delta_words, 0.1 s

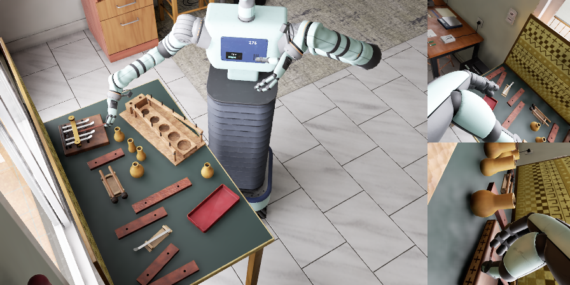R -506 1487 1310, -51 83 -21, 20 -13 -97, 20, tips 12 23 105, 18 56 106, 4 55 105. L 133 950 1045, -83 49 25, 4 -40 91, 81, tips 13 10 103, 18 -89 104, 3 -89 105. Base. Camera 1535, -1 78 62, 100 1 0

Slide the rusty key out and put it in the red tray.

R left 4 near 2 tipaway 2 ccw 1 tipright 3 close 1t500500500i500500500m500501500 L tipaway 0 B500500500
